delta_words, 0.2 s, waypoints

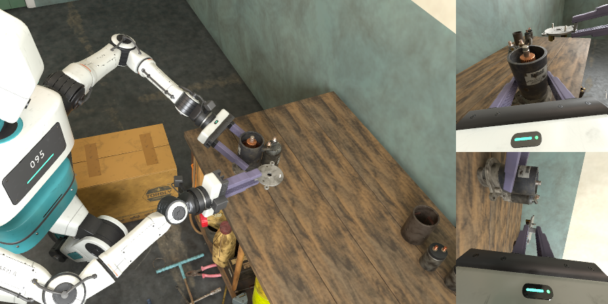R 123 953 766, 82 15 55, 15 -99 5, 21. L 125 1038 915, 79 38 -48, -52 0 -86, 75. Camera 1141, 4 74 67, 100 -5 0

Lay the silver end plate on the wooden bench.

R right 2 down 51 near 3 cw 4 close 11 L right 1 down 2 tipaway 0 close 12
